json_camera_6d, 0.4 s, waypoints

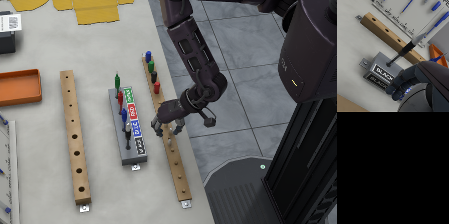R 0 54 1305, -6 60 80, -100 1 -9, 27, tips 12 20 104, 20 60 105, 5 59 106, -8 34 55, -18 33 50. Base. Camera 1146, 6 -60 -80
{"arm": {"position": [0.000, 0.054, 1.305], "rotation": [0.058, 0.799, -0.598, -0.996, 0.008, -0.086], "gripper": 0.027, "thumb": [0.012, 0.020, 0.104], "index": [0.020, 0.060, 0.105], "middle": [0.005, 0.059, 0.106], "ring": [-0.008, 0.034, 0.055], "little": [-0.018, 0.033, 0.050]}, "base": [0.000, 0.000, 0.000]}

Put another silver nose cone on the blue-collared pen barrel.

{"arm": {"position": [0.006, 0.066, 1.325], "rotation": [0.219, 0.787, -0.576, -0.974, 0.139, -0.180], "gripper": 0.027, "thumb": [0.013, 0.019, 0.104], "index": [0.020, 0.060, 0.105], "middle": [0.005, 0.059, 0.106], "ring": [-0.008, 0.034, 0.056], "little": [-0.017, 0.032, 0.050]}, "base": [0.000, 0.000, 0.000]}
